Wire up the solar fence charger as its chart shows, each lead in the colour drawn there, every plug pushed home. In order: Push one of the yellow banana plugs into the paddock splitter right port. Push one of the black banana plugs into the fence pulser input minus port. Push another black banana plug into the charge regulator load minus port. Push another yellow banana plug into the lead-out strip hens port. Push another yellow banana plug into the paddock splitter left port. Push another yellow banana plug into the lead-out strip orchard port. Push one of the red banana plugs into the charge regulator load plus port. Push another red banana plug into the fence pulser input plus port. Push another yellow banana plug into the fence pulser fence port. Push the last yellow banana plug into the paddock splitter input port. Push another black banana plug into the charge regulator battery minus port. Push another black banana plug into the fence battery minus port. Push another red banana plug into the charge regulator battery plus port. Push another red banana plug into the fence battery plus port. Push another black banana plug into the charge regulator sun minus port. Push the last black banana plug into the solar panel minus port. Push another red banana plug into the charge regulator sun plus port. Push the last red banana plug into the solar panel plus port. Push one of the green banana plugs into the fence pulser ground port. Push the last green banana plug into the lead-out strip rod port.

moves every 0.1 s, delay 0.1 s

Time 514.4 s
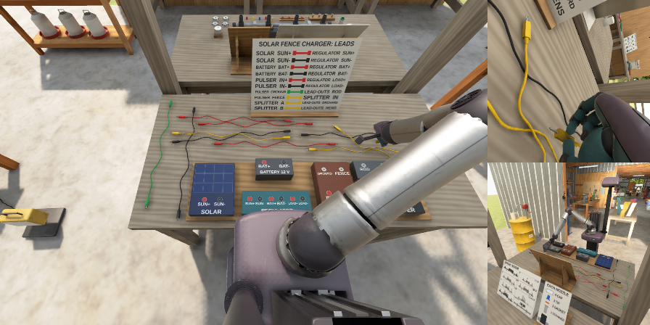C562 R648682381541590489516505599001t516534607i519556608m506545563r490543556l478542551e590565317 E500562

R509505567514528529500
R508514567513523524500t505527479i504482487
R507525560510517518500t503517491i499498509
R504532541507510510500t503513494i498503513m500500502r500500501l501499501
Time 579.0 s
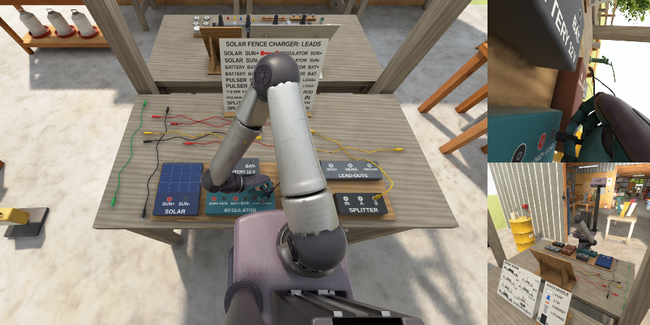C562 R522679313561561449565499576001t513535607i518556610m507545562r490543555l478542551e516572343 E500562

R500510498
hold
hold
hold
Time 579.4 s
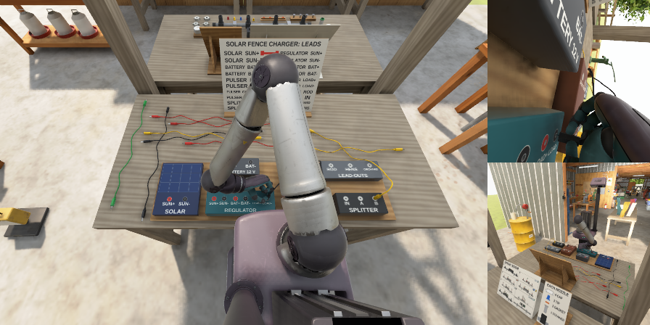C562 R522680313561561449565499576001t511535607i518556610m507545562r490543555l478542551e515573343 E500562

hold
R498507500
R497507501
hold
R499507499
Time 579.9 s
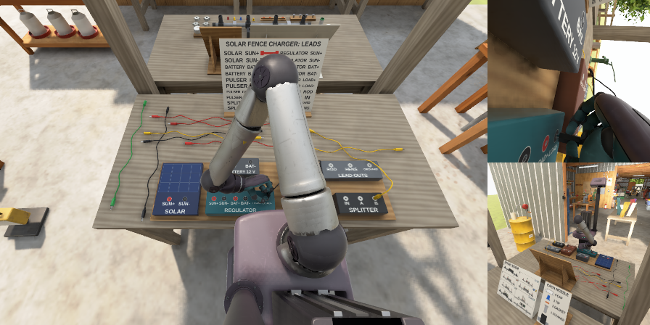C562 R522680314561561449565499576000t510535607i518556610m507545562r490543555l478542551e515573343 E500562

R502507497
R503507495
R503507496
R502507497
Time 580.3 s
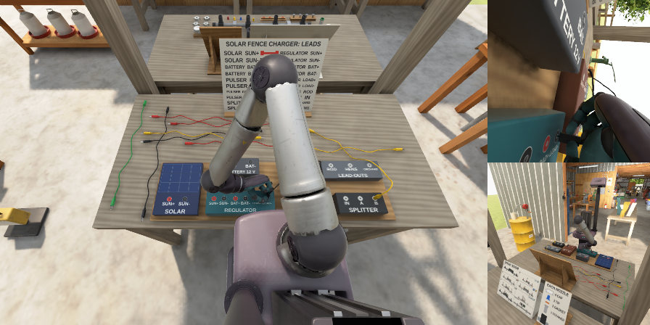C562 R522680313561562450565499576001t510535607i518556610m507545562r490543555l478542551e515573343 E500562

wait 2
R501503497t510526482i506474479
R502500497t509519488i505480485m500499503r500499502l500499501
R502495496t508507497i502495494m500498507r500498506l501499503
R503490496t506496500i499507498m500500508r500498509l501498507
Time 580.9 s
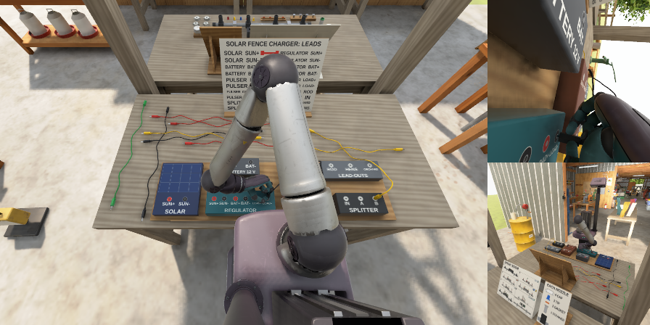C562 R522680313560562449565499576000t511535607i518556610m507544564r490542557l478541551e516572342 E500562

R503485497t506494501i499509498m500499508r500498507l500499505
R503484498t503493501i498509500m499500505r500499505
R502489498t501496499i499504500l500500502
R501494499t500500499r500500502
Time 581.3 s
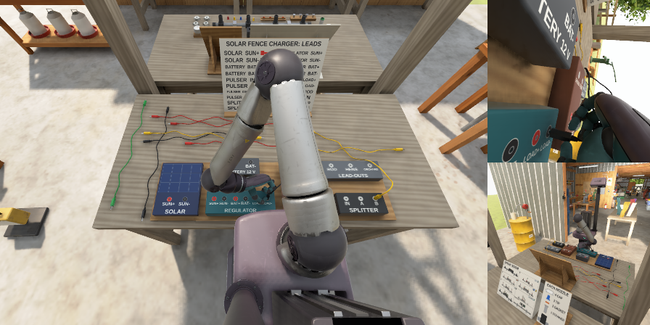C562 R523676312560562449565500576011t518529607i517565608m506543573r490540565l478540557e518568341 E500562

Ri500499500m500500501
Rl501500501
Rr500500499
hold
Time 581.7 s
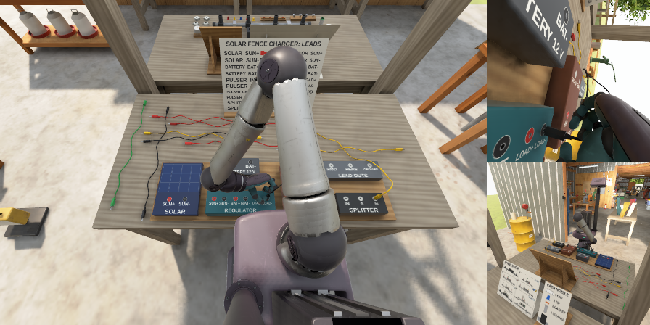C562 R523675312560562449565500576010t518529607i517565608m506543574r490540567l479539559e518567340 E500562

hold
R501502499t500504500i501495500
R500503499
R500503499t500504500i501495500
Ri500495500
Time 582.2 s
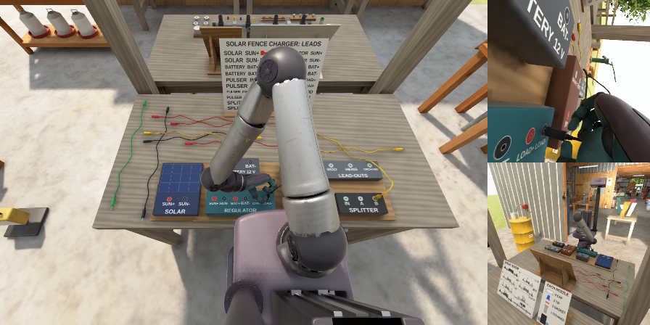C562 R523675312560562449565500576005t518533607i518561608m506543574r490540566l479540559e517568341 E500562

Ri500495500
Rt500498500i500495500
R501502499t500502498i501496498
R501504499t500504498i501496498m500500498r500500499l500500499
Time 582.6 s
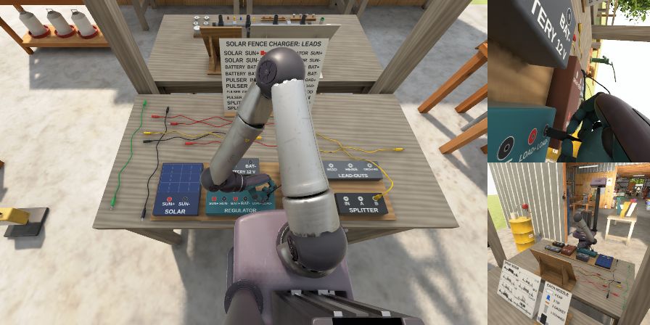C562 R523676312560562449565500576002t518533607i518557608m506543574r490540566l479540559e517568341 E500562

R501505499i501496498r500501498
R501506499t501505498i501495498m500500497l500500498
R502506499t502506497i501494497r500501498
R502507499m500500498r500500498
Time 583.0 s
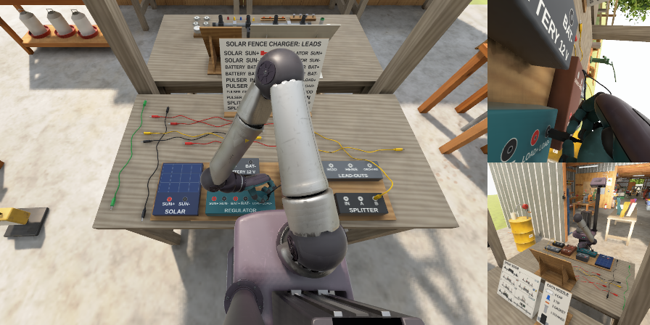C562 R523677313560562449565500576002t516534607i519557608m506543572r490541564l479540557e517570341 E500562

hold
Rt502508496i501492496m500500499l500500499
hold
hold
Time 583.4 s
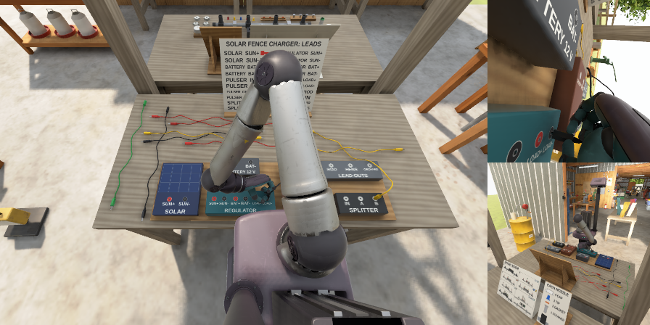C562 R523678313560562449565500576002t516534606i518557608m506543570r490541562l479540556e517570342 E500562

Rt503510495i502491495m500500499r500501499
R502503498
R502504498t503511495i502489495m500500499r500500499l500500499
R501505498
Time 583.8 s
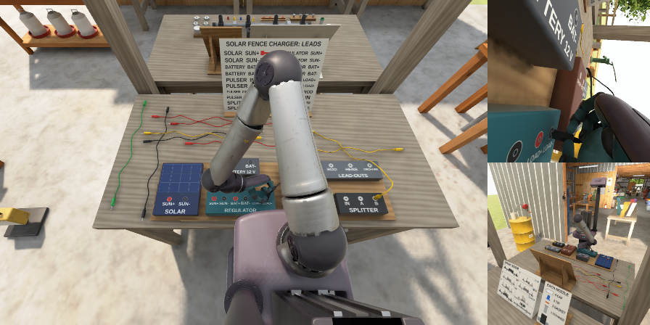C562 R523678313560562449565500576002t516534607i519557607m506543569r490541562l478540556e516571342 E500562

R501506498t503512494i502488494m500500499r500500499
R501507498
R502507498t503514493i502487493l501501499
hold
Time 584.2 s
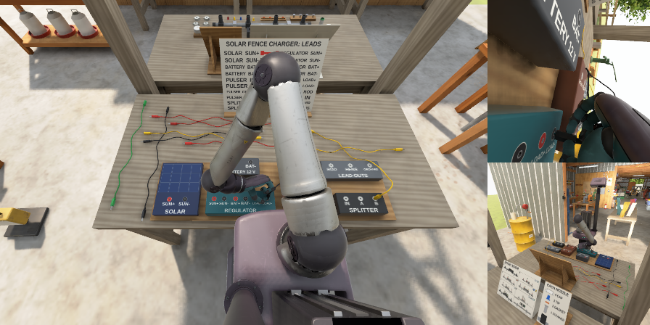C562 R523679313560562449565500576002t515534607i520557608m506543568r490541561l479540555e516572342 E500562

Rt504515492i501486492m500501499r500500499
hold
Rt505516491i501485491m500500499l500500499
hold
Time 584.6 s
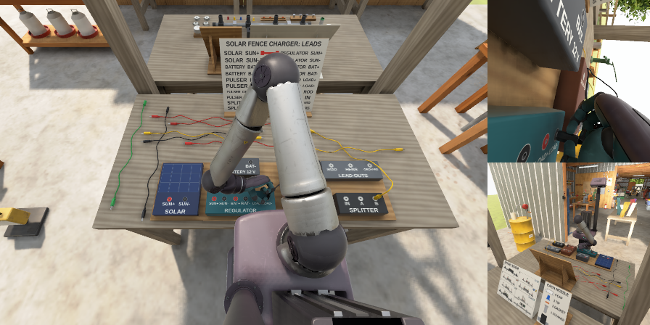C562 R523680313560562449565500576002t514534607i519556608m506544567r490541560l479541554e516572342 E500562

Rt505517490i503484490m500500499r499501499
R501500499
Rt505518489
Rt505519489i503483489m500500499r500500499l500500499
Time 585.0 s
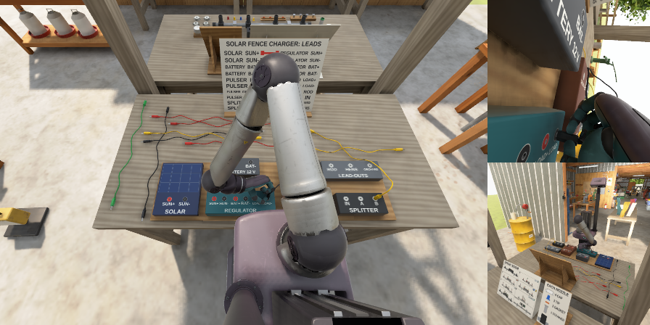C562 R523680313560562449565500576002t514534607i519556608m506544566r490542559l478541554e516572342 E500562

hold
R501500499t505520488i503482488
hold
Rt506521487i504481487m500500499r500501499
hold
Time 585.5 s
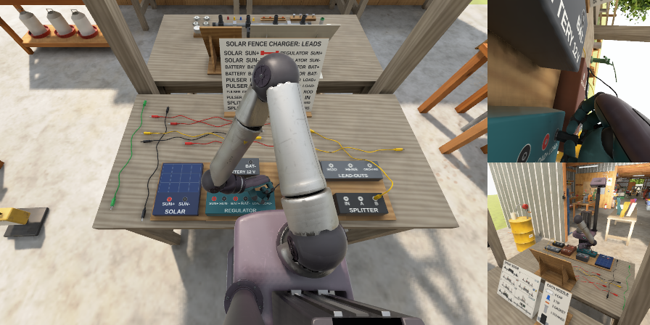C562 R522680313560562449565500576001t514534607i519556608m506544565r490542558l478541553e516572342 E500562

Rt506522486i504480486
Rt506520488i504483488m500500501
Rt504510495i501493495m500500504r500498503l501499502
Rt504499499i500505499m500499504r500499504l501499506
Rt504495501i499508500m500500508r500498507
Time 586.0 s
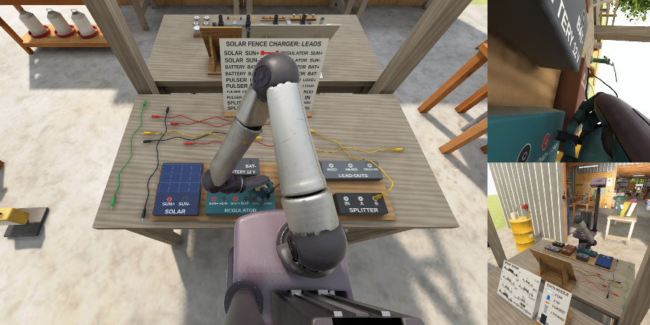C562 R522680313560562449565500576002t515534606i519557607m506544568r490541560l479540555e516572342 E500562

Rt503494501i499509501m500500506r500499505
Rt501496500i499505501l500500502
Rt500499499r500500503
Ri500499500
R501498499
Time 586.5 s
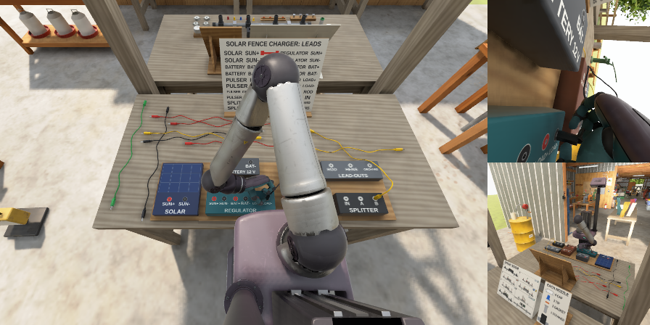C562 R523680313560562449565500576011t518529606i518565608m506544574r490540566l479539560e516572342 E500562

R502495498t500501500
R502491498
R502489498
R501489498
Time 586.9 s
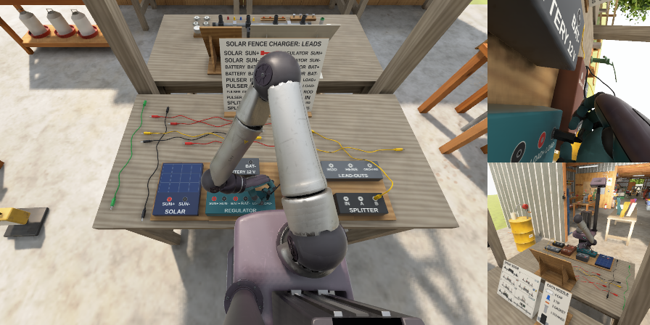C562 R523678312560562449565500576010t518529606i518564608m506544574r490540567l479539560e517570342 E500562

R501491499r500501500
R501494499
hold
Rr500500499
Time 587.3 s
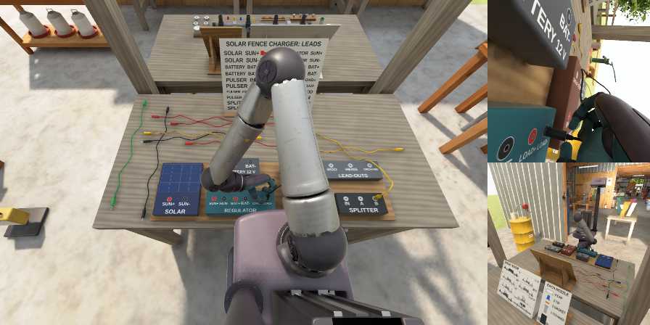C562 R523676312560562449565500576010t518530606i518564608m506544574r490541567l479539560e517568341 E500562

R501499499
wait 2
Rt500505500i501495500
hold
Ri501495500
Ri500495500
